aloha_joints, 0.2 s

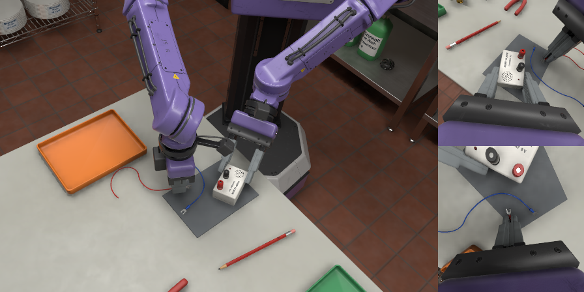R joints 106 29 53 56 93 89 -108, 647 -268 24, 0 0 -100, 98 18 0, 4. L joints 114 -15 45 75 51 38 90, 614 -149 30, 72 -33 -61, -42 -91 0, 49. Torso joints 648. Camera 1131 -243 758, -63 6 -78, 1 100 7
[1.995, -0.268, 0.787, 1.316, 0.885, 0.655, 1.563, 0.52, 1.848, 0.510, 0.928, 0.986, 1.629, 1.548, -1.885, 0.04, 0.648]

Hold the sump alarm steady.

[1.991, -0.267, 0.786, 1.312, 0.884, 0.651, 1.563, 0.38, 1.854, 0.417, 0.935, 0.858, 1.642, 1.638, -1.997, 0.00, 0.648]
